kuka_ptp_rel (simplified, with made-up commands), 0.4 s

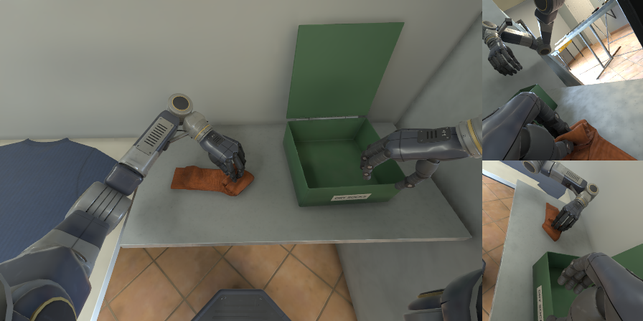R joints 85 70 -54 111 106 -100 -34, 348 -296 181, 0 0 -100, 47 88 0, 46, tips 15 17 125, 21 77 125, 4 77 125, -12 78 122, -27 80 110. L joints 18 55 -52 58 103 -104 -89, 447 23 41, -24 -34 -91, 53 74 -42, 2, tips 14 -37 125, 21 -53 126, 4 -53 126, -13 -48 121, -28 -49 109. Torso joints 549. Base. Head 0 52. Camera 109 -1 544, 62 0 -78, 0 -100 0

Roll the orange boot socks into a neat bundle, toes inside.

R: GRIP(46.3)
L: PTP_REL {A1 0.29, A2 0.13, A3 -0.40, A4 1.20, A5 -1.20, A6 0.47, A7 0.65}
L: GRIP(0.0)
